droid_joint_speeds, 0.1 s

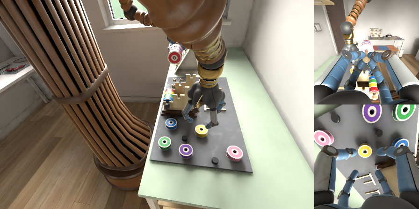R joints 47 80 -131 105 68 -51 -43, 553 -228 116, -1 6 -100, -37 93 5, 84, tips 0 -51 179, 52 -1 179, 0 52 179, -51 0 178. L joints -86 -41 58 109 126 -61 40, 441 36 336, -5 -100 0, -71 4 71, 16, tips 0 17 179, 19 0 179, 0 -18 179, -17 0 179. Torso joints 542. Base. Camera 470 -690 602, -17 73 -66, 99 13 -11

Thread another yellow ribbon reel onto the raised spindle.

[-0.06, -0.19, -0.07, -0.24, -0.14, 0.05, -0.03, 0.57, 0.000, 0.000, 0.000, 0.000, 0.000, 0.000, 0.000, 0.000, 0.000, 0.000, 0.000, 0.000, 0.00, 0.00, 0.00, -0.01, 0.00, -0.01, -0.01, 1.00, 0.000, 0.000, 0.000, 0.000, 0.000, 0.000, 0.000, 0.000, 0.000, 0.000, 0.000, 0.000, 0.002, 0.000, 0.000, 0.00]
